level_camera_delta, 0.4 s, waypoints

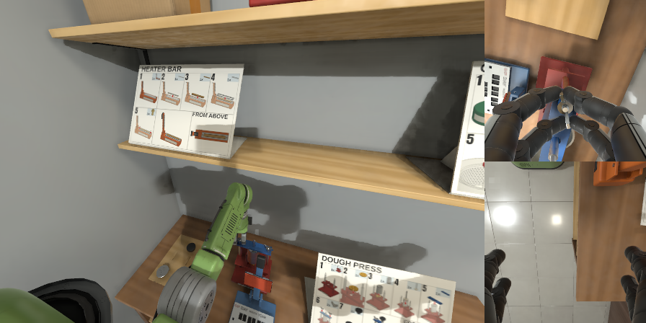R 610 635 -98, 0 100 0, 29 0 96, 126, tips 18 -74 147, 18 74 147, -18 74 147, -18 -74 147. L -10 640 445, 0 100 0, 10 0 100, 0, tips 19 4 145, 18 -11 147, -18 -4 145, -18 11 146. Base. Camera 869, 0 49 87, 100 0 0

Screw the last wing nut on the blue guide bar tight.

R500500500500500500500i500500500m500500500 L500493501500482500503t500502500i500497500m500498500r500503500 B500500500
